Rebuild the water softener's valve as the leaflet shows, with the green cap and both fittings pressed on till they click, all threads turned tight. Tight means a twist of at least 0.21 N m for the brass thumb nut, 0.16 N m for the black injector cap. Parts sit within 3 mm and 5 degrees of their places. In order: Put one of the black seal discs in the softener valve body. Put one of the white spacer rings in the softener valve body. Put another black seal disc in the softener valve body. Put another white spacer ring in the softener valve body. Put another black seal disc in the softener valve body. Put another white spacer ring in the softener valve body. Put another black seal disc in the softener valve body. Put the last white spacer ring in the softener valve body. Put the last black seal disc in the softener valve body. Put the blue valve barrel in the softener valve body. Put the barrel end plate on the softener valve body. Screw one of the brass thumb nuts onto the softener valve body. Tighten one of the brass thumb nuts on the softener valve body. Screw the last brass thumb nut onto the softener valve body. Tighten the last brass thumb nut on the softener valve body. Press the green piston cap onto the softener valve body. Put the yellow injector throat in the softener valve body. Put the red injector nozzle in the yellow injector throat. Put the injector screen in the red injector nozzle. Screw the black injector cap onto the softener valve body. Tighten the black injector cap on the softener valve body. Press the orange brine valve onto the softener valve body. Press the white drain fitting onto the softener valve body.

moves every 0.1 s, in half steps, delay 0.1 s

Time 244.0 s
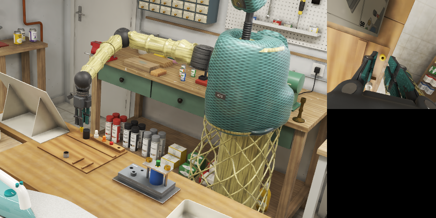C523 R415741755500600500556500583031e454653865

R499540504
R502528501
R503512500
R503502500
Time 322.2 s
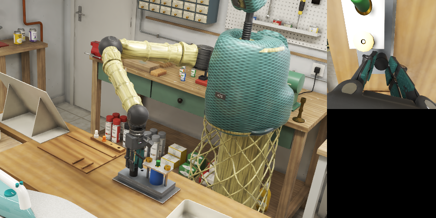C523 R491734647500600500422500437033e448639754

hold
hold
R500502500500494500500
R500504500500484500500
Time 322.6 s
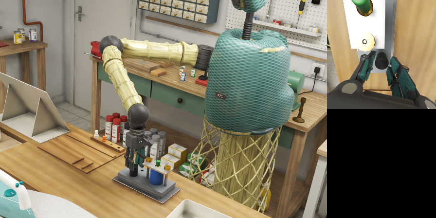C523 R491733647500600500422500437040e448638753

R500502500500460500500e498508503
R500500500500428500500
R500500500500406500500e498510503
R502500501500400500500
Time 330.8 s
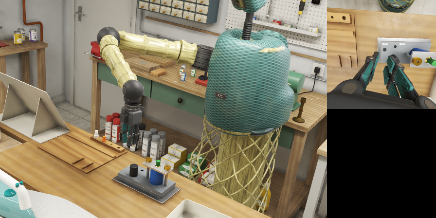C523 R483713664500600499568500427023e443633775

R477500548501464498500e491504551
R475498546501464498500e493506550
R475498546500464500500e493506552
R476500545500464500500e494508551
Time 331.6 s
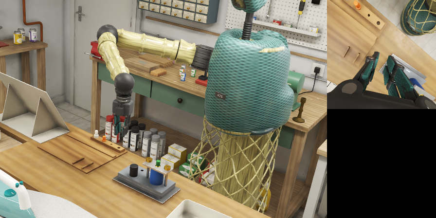C523 R472713683500600500596500472023e439636798

R477500548502464501500
R475500546502464501500e501510551
R476500545501462498500e503510550
R478500546501462498500e503512552
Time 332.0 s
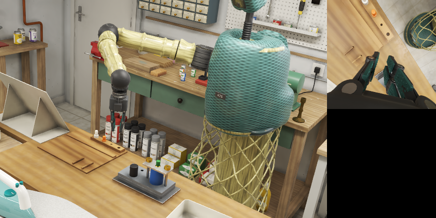C523 R466713694499600499600501503023e439637810

R476498545500464500500
R476500545502464501500
R478500546502464501500
R478500546500464500500
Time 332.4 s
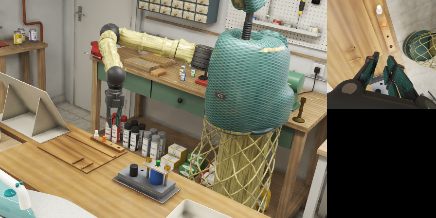C523 R461713703500600499596500528023e440639822

R477498548500462500500
R475500546500462500500e511512548
R476502545502464501500e511516546
R478510546502464501500e512518544
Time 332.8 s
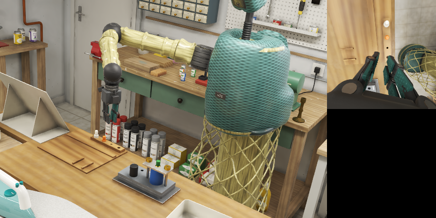C523 R456713713500600499584500554023e443640834

R478520546500464500500
R479540542500466500500
R481562536500470500500
R488572526503478500500
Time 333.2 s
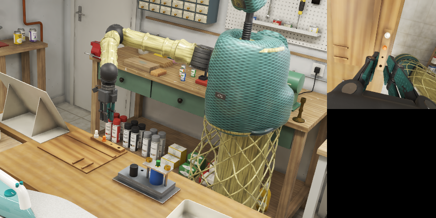C523 R451716723500600499566501575023e445644844

R495568514500490500500
R499556504500496500500
R500540503e498516493
R500524500
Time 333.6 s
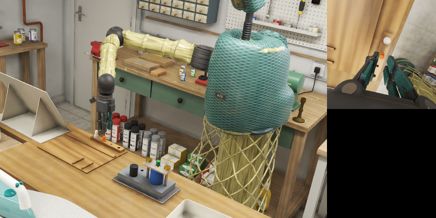C523 R448732728500600500556500583023e445648845

hold
R503500500
hold
hold
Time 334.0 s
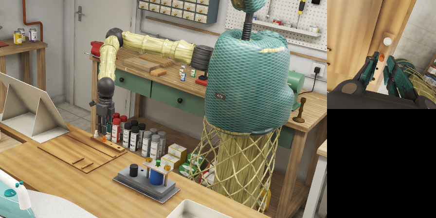C523 R448736728500600500555500583023e445649845

hold
R500516500
R503532500
R503538500
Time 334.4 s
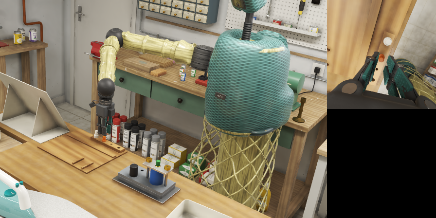C523 R448739728500600500555500583023e445650845

R500534500
R500526500
R501518498
R501508498
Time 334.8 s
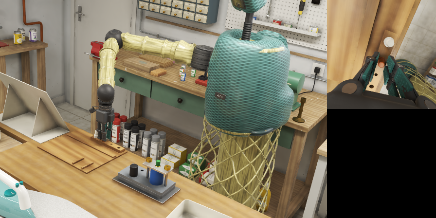C523 R448745728500600500555500583023e444651843

hold
hold
R502500501499500502477
hold
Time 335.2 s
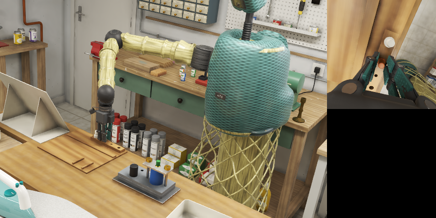C523 R448746728500600500555500583023e444651843

hold
R501498498
hold
hold
R501492498
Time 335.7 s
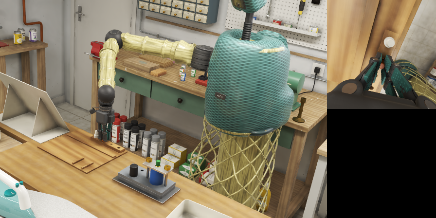C523 R448746728500600500555500583011e445651843

R501482498
R501472498
R500466500e503498512
R502464501
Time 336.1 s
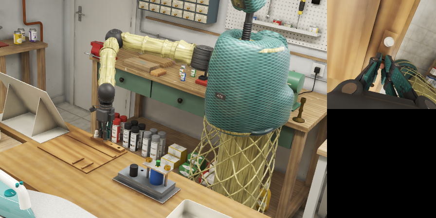C523 R448743728500600499555501583011e445650844

R503466500
R501472498
hold
hold
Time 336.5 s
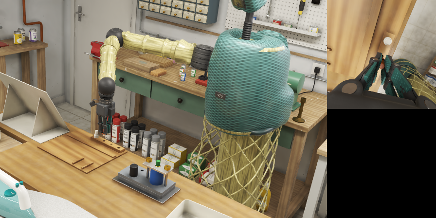C523 R448736728500600500555501583011e445649845

hold
R500476500
R503448500
R506422495
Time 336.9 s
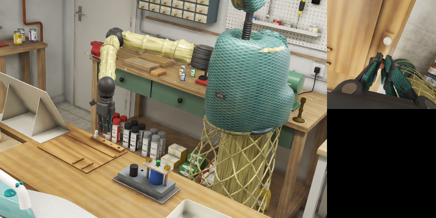C523 R448734728500600500555500583011e446649846

R511412486e500482497
R524414465
R538426446
R551446429
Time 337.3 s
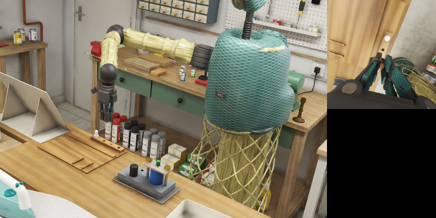C523 R450718726499600499556501583011e445644845

R561470419
R564486413e480480400
R564494413e484484398
R562500414e488488400
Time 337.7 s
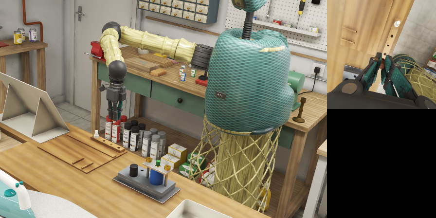C523 R463708708499600500555500583011e441637826

R562498414e493486397
R565500414e496488399
R565500414e501490396
R564500413498502499500e507488395
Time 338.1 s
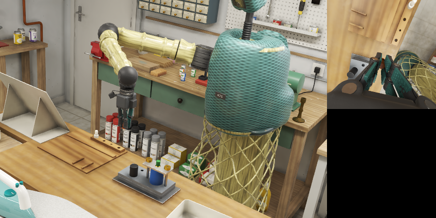C523 R477708690500600500555500583011e439634802

R562502414e511492396
R563502417e516498396
R561506419e518498403
R554514428e520504410
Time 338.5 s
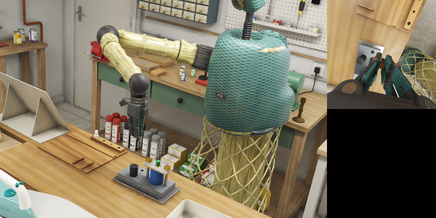C523 R491708671500600500556500583011e442633779

R542524441e518510426
R524542468e509520459
R507560490e502530481
R499568502e498534493
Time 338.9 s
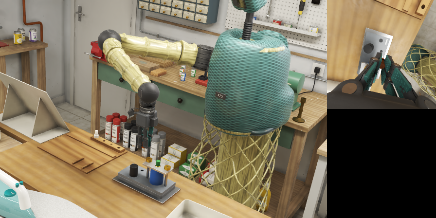C523 R500714658500600501556500583011e446634763

R498568503e499536492
R500564500e499536492
R502560501e499528494
R502546501e500524493
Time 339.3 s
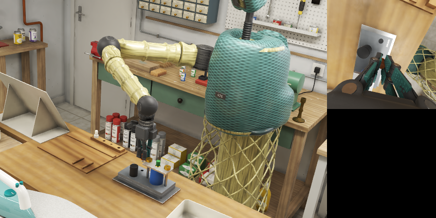C523 R500729658500600500556500583011e445642761

R499532502
R500516500
hold
hold
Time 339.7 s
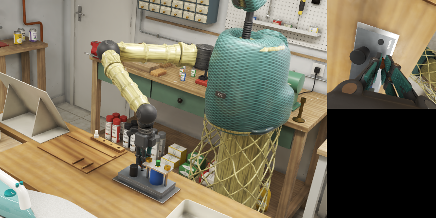C523 R500737658500600500556500583011e445646760

hold
R500504500
R500508500
R500514500
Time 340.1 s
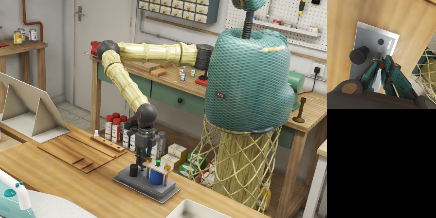C523 R500737658500600500556500583011e445646760

R500514500
R500510500
hold
hold
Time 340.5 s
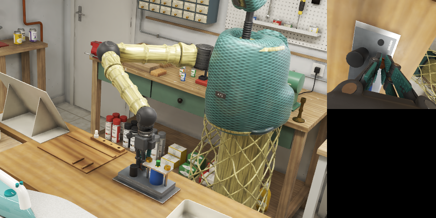C523 R500740658500600500556500583011e445647760

hold
R501506498
R500516500
R500518500e500514500
R500516500e500512500
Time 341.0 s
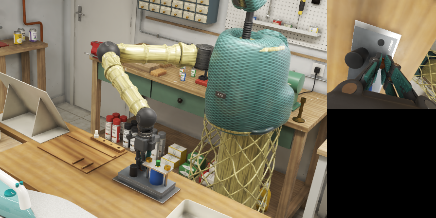C523 R500742658500600500556500583011e445648759

R500522500e502514494
R500528500e501516496
R500528500
hold
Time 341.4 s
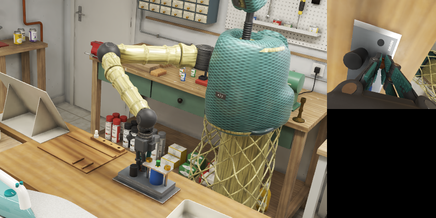C523 R500742658500600500556500583011e445649759

hold
R500518500
R500510500
R500502500
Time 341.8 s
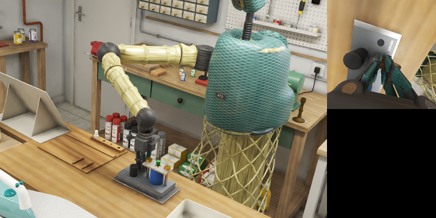C523 R500742658500600500556500583010e445649760

R500496500
R500494500
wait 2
R500494500500500500511
hold
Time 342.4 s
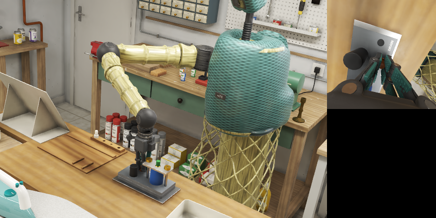C523 R500742658500600500556500583010e445648760

hold
hold
R501488498
R501464498e499488504
